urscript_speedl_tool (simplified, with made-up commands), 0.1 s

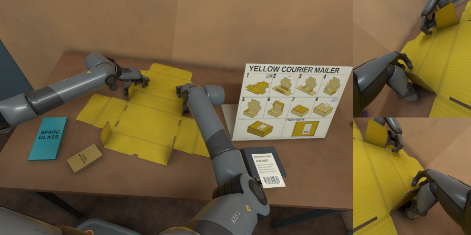R 103 641 566, -7 99 15, -38 -16 91, 29, tips 17 16 108, 27 78 109, 6 44 75, -13 40 67. L -109 643 624, 14 99 10, -79 17 -59, 29, tips 18 -15 108, 27 -78 109, 6 -44 75, -13 -40 66. Base. Camera 654, 9 80 60, 99 -11 0

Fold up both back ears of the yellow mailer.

right: speedl(in_tool([0.000, 0.000, 0.000, 0.00, 0.00, 0.00]), a=5)
right: rq_move(177)
right: set_thumb([0.000, 0.000, 0.000])
right: set_index([0.000, 0.000, 0.000])
right: set_middle([0.000, 0.000, 0.000])
right: set_ring([0.000, 0.000, 0.000])
left: speedl(in_tool([0.000, 0.000, 0.000, 0.00, 0.00, 0.00]), a=5)
left: rq_move(178)
left: set_thumb([0.000, 0.000, 0.000])
left: set_index([0.000, 0.000, 0.000])
left: set_middle([0.000, 0.000, 0.000])
left: set_ring([0.000, 0.000, 0.000])
set_base([0.000, 0.000, 0.00])
